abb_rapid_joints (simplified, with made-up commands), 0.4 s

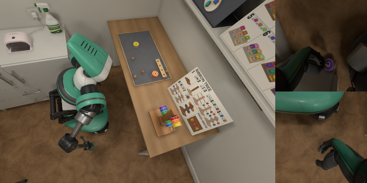R joints -40 38 -6 83 34 -17 -19, -63 -416 241, -61 -25 -76, 69 31 -65, 30, tips 15 24 125, 24 69 126, 6 69 125, -10 40 66, -21 39 59. L joints 34 29 -98 29 75 -25 57, 75 373 102, -77 -22 -60, -40 -57 72, 0, tips 17 -41 123, 24 -54 125, 5 -55 125, -10 -43 56, -22 -42 51. Torso joints 25. Base. Camera 245 -559 1783, 24 37 -90, 95 -30 13
T_ROB_R: MoveAbsJ [-39.8,38.1,-6.1,83.0,34.2,-16.6,-18.9], v10, fine, tool0;
T_ROB_R: g_MoveTo 29.5;
T_ROB_R: Set_thumb [15.1,24.5,124.6];
T_ROB_R: Set_index [24.1,68.8,125.6];
T_ROB_R: Set_middle [5.8,69.1,125.4];
T_ROB_R: Set_ring [-10.1,40.0,66.0];
T_ROB_R: Set_little [-21.1,39.4,59.2];
T_ROB_L: MoveAbsJ [33.6,28.9,-98.1,28.7,75.1,-25.5,56.7], v10, fine, tool0;
T_ROB_L: g_MoveTo 0.0;
T_ROB_L: Set_thumb [16.8,-40.8,123.1];
T_ROB_L: Set_index [24.4,-53.7,125.0];
T_ROB_L: Set_middle [4.7,-55.0,124.5];
T_ROB_L: Set_ring [-10.1,-42.9,56.0];
T_ROB_L: Set_little [-22.0,-42.0,50.8];
Set_torso [24.9];
Set_base [0.0,0.0,0.0];

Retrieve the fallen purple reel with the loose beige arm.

T_ROB_R: g_MoveTo 29.6;
T_ROB_R: Set_thumb [15.1,24.4,124.7];
T_ROB_R: Set_ring [-10.1,40.0,66.1];
T_ROB_R: Set_little [-20.8,39.4,59.3];
T_ROB_L: MoveAbsJ [35.1,30.3,-97.8,30.2,80.5,-30.2,49.7], v30, fine, tool0;
T_ROB_L: Set_thumb [17.5,-56.5,116.6];
T_ROB_L: Set_index [21.9,-45.3,121.8];
T_ROB_L: Set_middle [5.2,-46.9,120.5];
T_ROB_L: Set_ring [-10.6,-42.4,55.6];
T_ROB_L: Set_little [-21.6,-41.8,51.0];
